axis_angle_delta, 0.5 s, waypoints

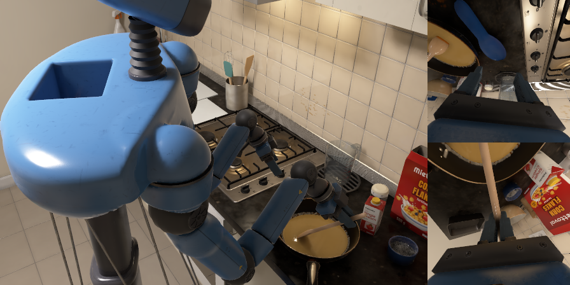R 572 57 189, 67 -17 -73, 50 82 27, 12. L 415 386 167, 49 -2 -87, 4 100 0, 70. Base. Camera 108 -810 1066, 6 84 -55, 100 -8 -2

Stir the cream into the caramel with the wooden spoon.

right position: 2.4 -6.0 -0.1; rotation: -0.18 0.63 -0.76 0.3; gripper: 0.0
left position: 0.0 -0.1 0.0
base: 0.0 0.0 0.0
